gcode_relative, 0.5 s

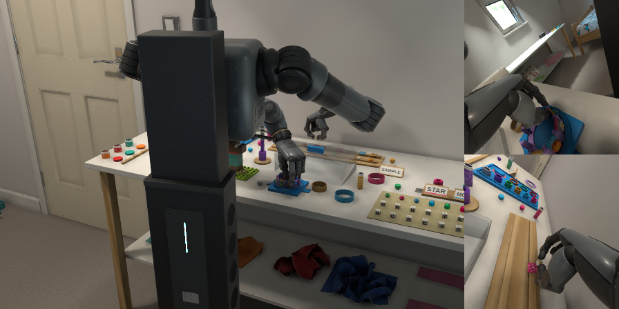R 630 -213 47, 0 0 -100, 61 79 1, 2, tips 17 32 108, 25 56 109, 6 45 64, -13 42 57. L 244 -190 39, -20 -11 -97, 67 71 -22, 0, tips 17 -36 123, 24 -56 124, 6 -45 63, -14 -43 56. Base. Camera -1179 -463 725, 88 29 -38, 30 -95 -3

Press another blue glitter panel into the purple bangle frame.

T1 G91 G1 X0.0 Y0.0 Z0.0 A0.0 B0.0 C0.0 S0.6
